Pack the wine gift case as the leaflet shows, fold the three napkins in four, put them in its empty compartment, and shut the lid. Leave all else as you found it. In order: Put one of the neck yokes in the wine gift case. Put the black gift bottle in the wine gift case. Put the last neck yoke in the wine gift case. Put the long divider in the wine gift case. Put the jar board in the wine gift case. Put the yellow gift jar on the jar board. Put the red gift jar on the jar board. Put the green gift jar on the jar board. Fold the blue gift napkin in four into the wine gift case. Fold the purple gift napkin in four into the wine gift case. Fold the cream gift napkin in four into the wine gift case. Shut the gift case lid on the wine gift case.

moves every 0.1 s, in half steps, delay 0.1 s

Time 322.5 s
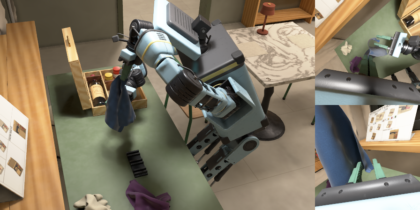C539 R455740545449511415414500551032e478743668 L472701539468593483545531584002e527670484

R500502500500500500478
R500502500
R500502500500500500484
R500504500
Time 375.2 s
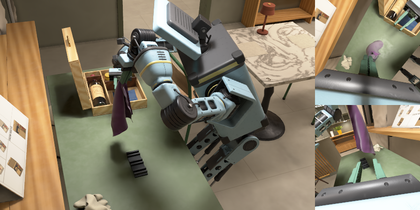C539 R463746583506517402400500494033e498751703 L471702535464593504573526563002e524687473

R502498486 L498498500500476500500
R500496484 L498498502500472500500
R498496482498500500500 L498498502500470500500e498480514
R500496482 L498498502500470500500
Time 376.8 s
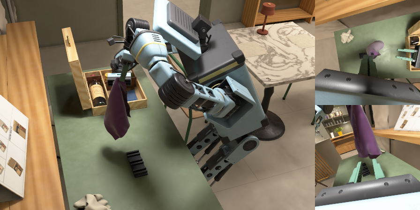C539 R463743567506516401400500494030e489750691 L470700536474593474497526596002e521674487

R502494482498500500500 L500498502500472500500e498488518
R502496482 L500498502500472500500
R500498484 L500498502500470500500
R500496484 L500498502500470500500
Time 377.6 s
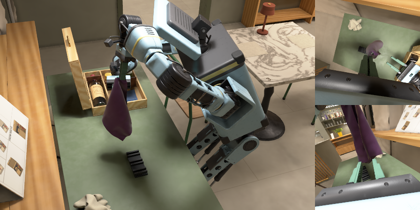C539 R463742560506515401400500494030e486749685 L471699537488593465455526585002e520669495

R500498488 L500498502500478500500e504486514
R500498490498502500500 L500500502500484500500
R500498494 L500498502500488500500
hold
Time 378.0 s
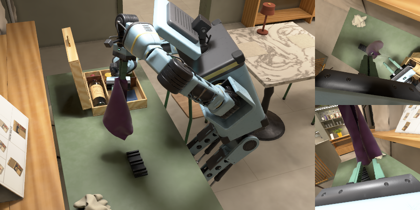C539 R463741557505514401400500495030e485748684 L471699538493593464444526578002e520667498

hold
hold
hold
R500500490500500500497
R500502480500500500493
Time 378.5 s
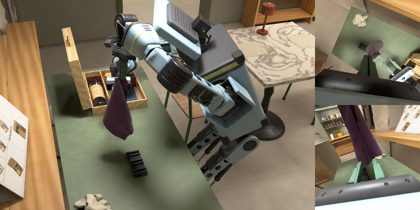C539 R463741557505514401400500495027e484748683 L471699538493593464443526578002e520667498

R500506468
R497508462
R499506458
R501504460
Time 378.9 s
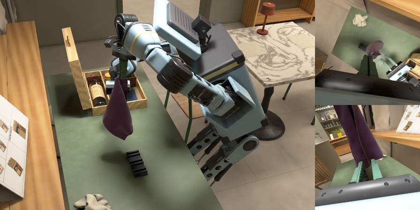C539 R463742549506514401400500494023e482748676 L471699538493593464443526578002e520667498

R502504470
R502502482
R500502492 L500500500
hold
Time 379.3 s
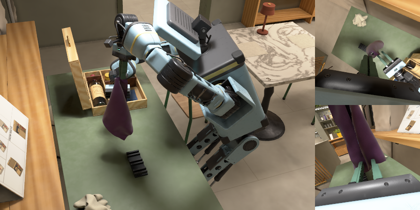C539 R463743544505514401400500494023e481748672 L471699538493593464443526578002e520667498

hold
hold
R500502500500500500488
R500502498500500500477
R500502498
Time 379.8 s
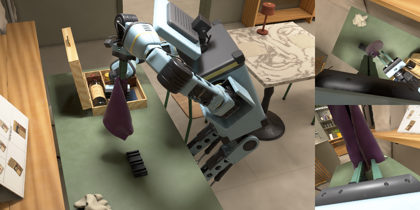C539 R463743544505514401400500494023e481748672 L471699538493593464443526578002e520667498

R502502498
R502502498
R500502498
hold
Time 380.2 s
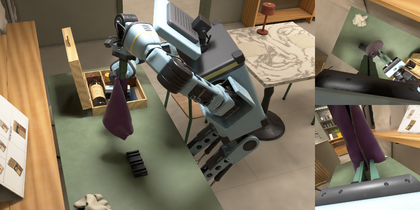C539 R463744543505514401400500495002e481748671 L471699538493593464443526578002e520667498

hold
hold
hold
hold
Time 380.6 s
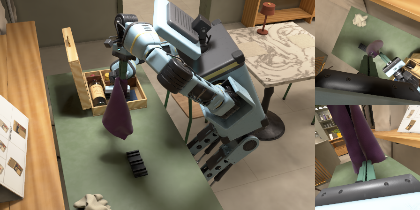C539 R463744543505514401400500495002e481748671 L471699538493593464443526578002e520667498

hold
hold
hold
hold
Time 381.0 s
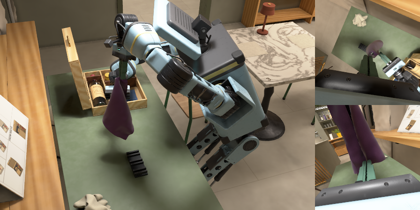C539 R463744543505514401400500494002e481748671 L471699538493593464443526578002e520667498

hold
hold
R498498508506498500500 L500504498500506500500
R496494518512498500500 L502508498500516500500
R496492526518498502500 L504514498500524500500e508504480
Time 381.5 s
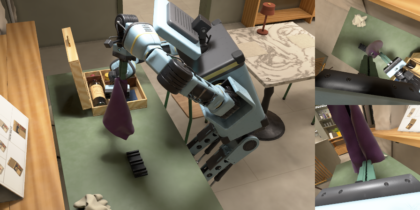C539 R463743545506518402400500494002e480745673 L471700537491593464448526581002e520667496

R496490532522496504500 L504518498500530500500e510506476
R497490536524496502500 L504518498500534500500e510510474
R499490536526496502500 L504520498500534500500
R501490536526494504500 L506520500500534500500
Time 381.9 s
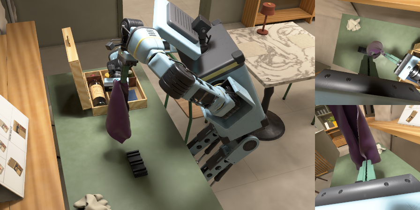C539 R462741553508535407400500491002e478734677 L472704537483593467469526591002e522669491

R500492534524494504500 L508520500500534500500
R502494532524496502500 L508520502502534500500
R504492532524496502500 L508520502502534500500
R504492530524496504500 L508522502500532500500
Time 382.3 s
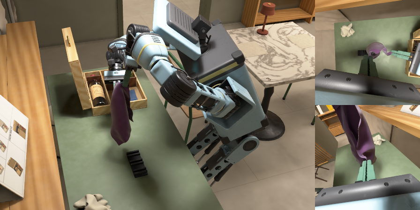C539 R462739560510552415401500488002e478725680 L474709537475593474494526596002e523673485

R506496530526496508500 L510524504500532498500
R508496530524496508500 L510522504502534496500e508514476
R508494528524494510500 L512522504504534496500
R510494530524494510500 L514524506502534496500
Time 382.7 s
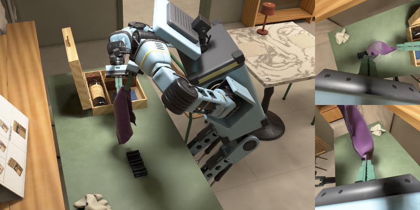C539 R464738567509567426401496485002e478716680 L476714538471594482519524595002e525677479

R512496530524496510500 L516524508502534496500
R512496530522496510500 L516522508502532496500
R514496530524496510500 L518524508502532494500
R516496528524496508500 L518526510504534494500
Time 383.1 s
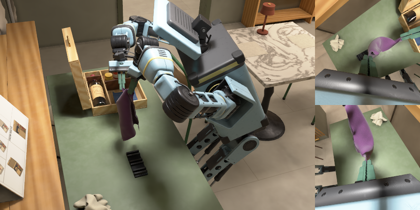C539 R467737573506580440402493481002e479708681 L480719540471595491544522587002e525682475

R518496528524494510500 L520524510502534496500
R518498528524494510500e506460494 L520524510502532496500e508516484
R518498528524496510500 L520524512502534496500
R520500526526496510500 L522524512498532494500
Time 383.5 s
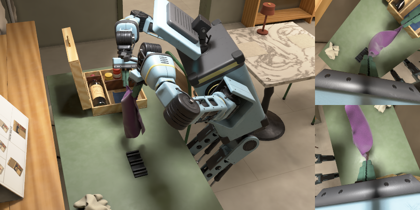C539 R471737580502589455403490476002e481700680 L484724542473596500566519573002e526686471

R522500526528496510500 L524524512494530492500
R524500528530498510500 L524526514492532490500
R524500530532498510500 L526526514492532490500
R526500530534498510500 L528526516490530490500
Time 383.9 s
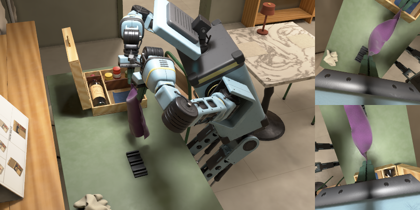C539 R476737586495597477405489472002e482692675 L490730545479598500582517554002e524689472

R528500528532496510500 L530526516490530490500
R526500524528496508500 L528524516490526490500e486498512
R522498520524498508500 L522520514492522492500
R518498516518498506500 L516514510494518494500
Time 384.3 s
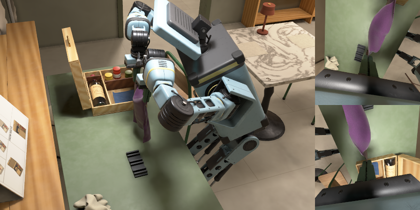C539 R482736591489599498406489468002e483685669 L496735548485599497592515535002e521689475

R512500512512500504500 L512510506496512496500
R506500506506500502500 L506504504
L502502502
hold
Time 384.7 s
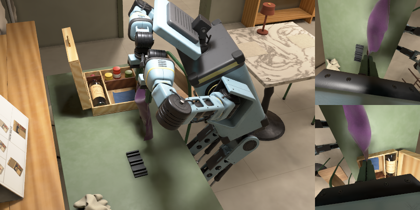C539 R484736593488599504406489467002e484683667 L497736549487599496594514530002e520689476

hold
hold
hold
hold
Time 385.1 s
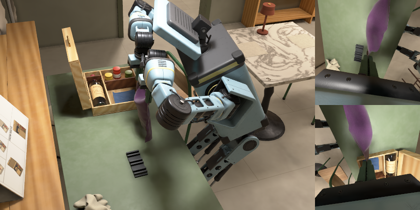C539 R484736593488599504406489467002e483683667 L497737549487599496594514530002e520690476

hold
hold
hold
hold
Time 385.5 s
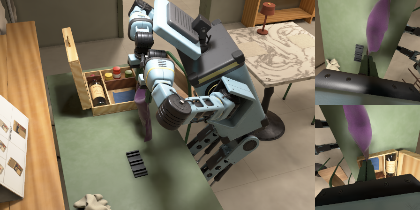C539 R484736592488599503406489467002e483683667 L497737549487599496594514530002e520690476

hold
hold
hold
hold
